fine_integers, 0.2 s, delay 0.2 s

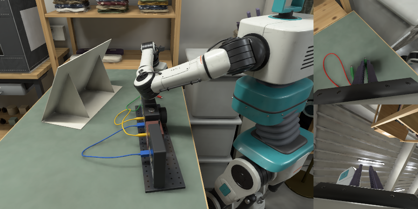R 285 -131 406, 16 36 92, 62 69 -38, 26. L 575 158 16, 20 -39 -90, -89 -46 0, 10. Base. Camera -362 783 549, 73 -47 -51, -54 -84 1
28470,-13146,40610,-4107,241,-6952,2591,57524,15812,1606,24324,-14856,5617,1033,0,0,0

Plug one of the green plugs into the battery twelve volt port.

28471,-13146,40611,-4107,241,-6952,2591,57514,16085,5650,24258,-14985,5676,0,-1,2,1
